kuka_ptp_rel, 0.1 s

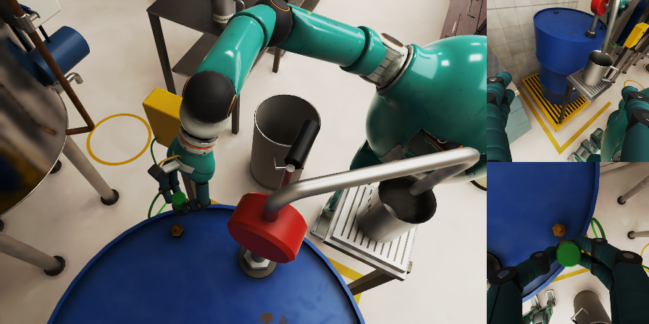R joints -44 132 80 67 -81 83 -64, 592 -474 1101, 37 -13 -92, -25 -97 3, 18, tips 0 -19 145, 12 16 146, -12 17 147. L joints 22 87 91 131 -46 91 -57, 232 266 1254, 64 -62 -45, -66 -74 10, 126, tips 0 75 145, 12 -74 147, -12 -74 147. Torso joints 412. Camera 755 -274 1649, -46 -21 -86, -46 89 3

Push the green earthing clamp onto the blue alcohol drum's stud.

R: PTP_REL {A1 -0.51, A2 1.90, A3 -0.27, A4 -2.82, A5 0.57, A6 -0.44, A7 -1.01}
R: GRIP(3.2)
L: PTP_REL {A1 0.02, A2 0.04, A3 0.05, A4 0.00, A5 0.03, A6 0.01, A7 0.05}
